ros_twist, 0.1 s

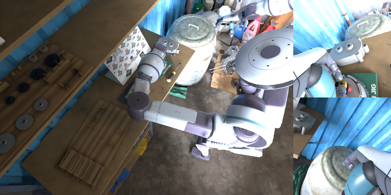R 299 -654 151, 0 0 -100, 94 -35 0, 119, tips 21 -14 152, 30 130 154, 6 130 155. L 653 -247 96, 1 0 -100, -39 92 0, 3, tips 24 -41 133, 27 -75 135, 8 -54 87. Base. Camera 324 556 1185, 23 -37 -90, -89 -44 -5

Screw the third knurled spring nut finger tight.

right_twist: {linear: {x: 0.000, y: 0.000, z: 0.000}, angular: {x: 0.00, y: 0.00, z: 0.00}}
right_gripper: {position: 0.119}
right_thumb: {thumb_x: 0.000, thumb_y: 0.000, thumb_z: 0.000}
right_index: {index_x: 0.000, index_y: 0.000, index_z: 0.000}
right_middle: {middle_x: 0.000, middle_y: 0.000, middle_z: 0.000}
left_twist: {linear: {x: 0.003, y: -0.005, z: 0.000}, angular: {x: 0.02, y: -0.01, z: -1.12}}
left_gripper: {position: 0.000}
left_thumb: {thumb_x: -0.006, thumb_y: -0.016, thumb_z: -0.006}
left_index: {index_x: 0.008, index_y: 0.011, index_z: 0.000}
left_middle: {middle_x: 0.000, middle_y: -0.001, middle_z: -0.015}
cmd_vel: {linear: {x: 0.000, y: 0.000}, angular: {z: 0.00}}
